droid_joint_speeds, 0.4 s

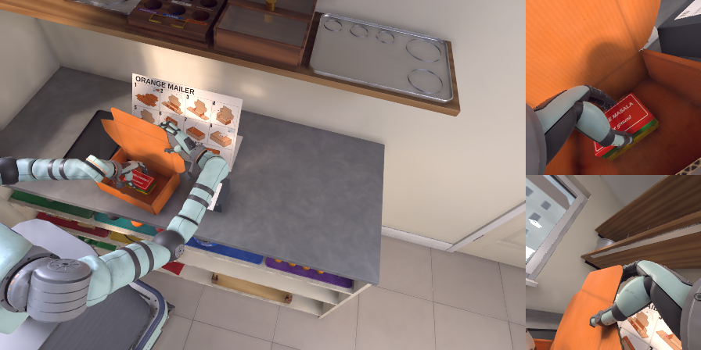R joints 43 18 -2 60 145 -91 -33, 544 -84 1101, -12 91 -40, 35 41 84, 71, tips 13 -2 105, 17 81 105, 3 81 105. L joints 38 20 -53 101 37 -94 102, 455 -1 904, 2 -21 -98, -100 -5 -1, 52, tips 14 -7 105, 18 -71 105, 4 -72 105. Torso joints 340. Base. Camera 55 -614 1967, 51 18 -84, 45 -89 9

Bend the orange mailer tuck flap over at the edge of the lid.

[0.15, -0.07, 0.12, -0.24, 0.35, -0.80, -0.73, 0.66, 0.004, 0.082, -0.004, -0.001, -0.050, 0.002, 0.000, -0.028, -0.001, 0.00, 0.00, 0.00, -0.01, 0.00, 0.01, 0.00, 0.54, 0.000, 0.000, 0.000, 0.000, 0.000, 0.000, 0.000, 0.000, 0.000, 0.000, 0.000, 0.000, 0.000]
